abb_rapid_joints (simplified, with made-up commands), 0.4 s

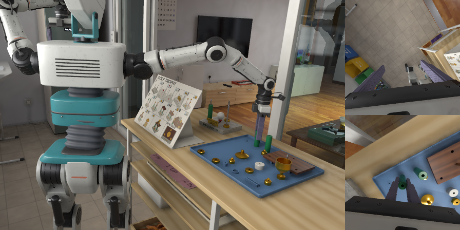R joints 25 111 -90 57 -29 58 23, 78 -794 57, 0 0 -100, -99 12 0, 25. L joints 142 31 -123 77 -48 99 -144, 476 223 382, 0 0 -100, 0 -100 0, 128. Torso joints 390. Base. Camera -1176 -315 567, 95 -5 -32, -4 -100 5
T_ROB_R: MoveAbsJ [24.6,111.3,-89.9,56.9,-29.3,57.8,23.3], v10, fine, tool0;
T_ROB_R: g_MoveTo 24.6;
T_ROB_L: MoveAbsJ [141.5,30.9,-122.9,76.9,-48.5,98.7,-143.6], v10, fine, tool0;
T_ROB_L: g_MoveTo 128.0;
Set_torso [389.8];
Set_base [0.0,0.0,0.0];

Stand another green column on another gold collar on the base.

T_ROB_R: MoveAbsJ [19.5,116.1,-80.0,60.9,-32.7,61.2,28.8], v150, fine, tool0;
T_ROB_R: g_MoveTo 18.7;
